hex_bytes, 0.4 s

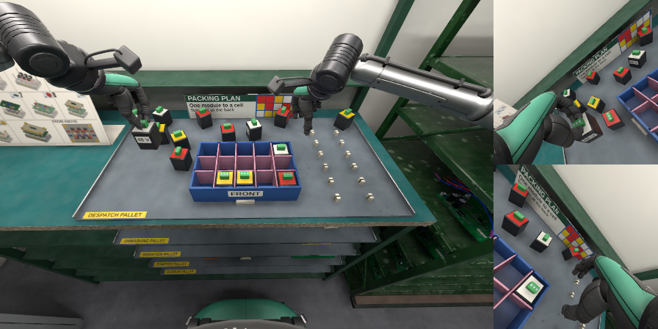R 156 312 434, 17 99 3, -12 -1 99, 61, tips 15 9 124, 24 84 125, 6 85 125, -10 39 63, -22 39 58. L -253 267 373, -1 100 1, 0 1 -100, 9, tips 15 -36 124, 24 -60 125, 7 -60 125, -10 -43 56, -22 -42 51. Base. Head -1 43. Camera 461, 0 75 66, 100 0 0

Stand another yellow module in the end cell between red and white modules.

4609438B777357E5D55AE80080080080080080080080080080180C806800800800BF9A267F480E7FC7FCFFF800800800800800800800800800800800800800800800800800800800800
